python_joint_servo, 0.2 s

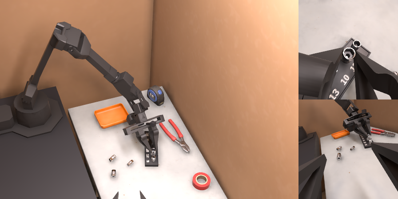R joints 61 22 137 170 63 0, 261 -40 916, 34 94 -10, 94 -33 7, 66. L joints 24 25 114 76 40 60, 422 167 842, 9 -73 -68, -99 -12 0, 16. Camera -40 -870 2215, 28 65 -70, 93 -36 3
right.servo_j([1.067, 0.376, 2.399, 2.969, 1.108, -0.004])
right.gripper.move(0.066)
left.servo_j([0.423, 0.433, 1.995, 1.330, 0.701, 1.041])
left.gripper.move(0.016)

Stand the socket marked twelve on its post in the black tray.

left.servo_j([0.423, 0.443, 2.001, 1.357, 0.695, 1.001])
left.gripper.move(0.006)
